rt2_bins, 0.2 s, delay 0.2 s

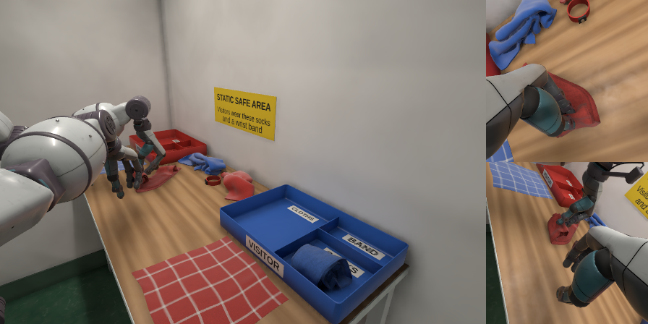R 510 -54 96, 0 0 -100, 70 71 1, 42, tips 21 26 153, 30 89 155, 6 89 155. L 613 133 58, -53 -6 -85, -84 -9 53, 2, tips 21 -41 154, 30 -62 155, 6 -64 153. Base. Camera 382 -884 477, 54 76 -36, 82 -57 1

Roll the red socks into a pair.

0 128 128 128 128 128 128 164 128 128 128 128 128 128 128 128 128 133 128 125 127 135 132 255 128 128 128 128 128 128 128 128 128 128 128 128
